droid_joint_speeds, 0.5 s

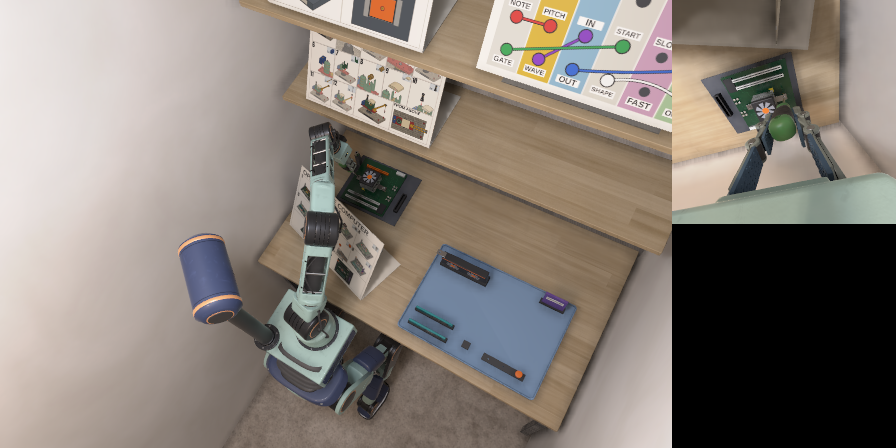R joints 12 28 46 87 -28 63 -140, 569 186 203, 22 2 -97, 1 100 2, 31. Torso joints 261. Base. Camera -117 -563 1800, 26 37 -89, 52 -83 -19

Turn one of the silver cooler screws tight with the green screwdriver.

[-0.05, -0.03, -0.10, 0.01, 0.07, -0.04, 0.43, 0.82, 0.000, 0.000, 0.000, 0.000]
